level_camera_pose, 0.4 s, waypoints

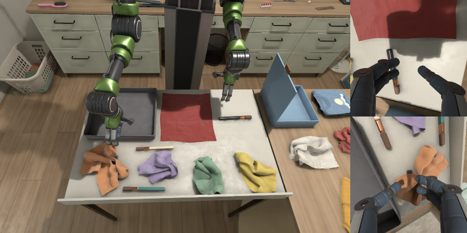R -224 759 385, -6 94 -34, -15 -34 -93, 27, tips 0 -22 145, 12 21 146, -12 21 146. L 277 779 648, -5 96 -29, 12 29 95, 34, tips 0 26 145, 12 -25 147, -12 -25 147. Base. Camera 868, 3 83 55, 100 -3 0
R444690346494594466485466407027t500500500i500500500m500500500 L569695412495596471512529595034t500500500i500500500m500500500 B500500500

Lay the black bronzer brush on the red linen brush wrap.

R444690346495594467484466407026t500500501i500500501m500500501 L569695412495595471512530595034t500501500 B588521583
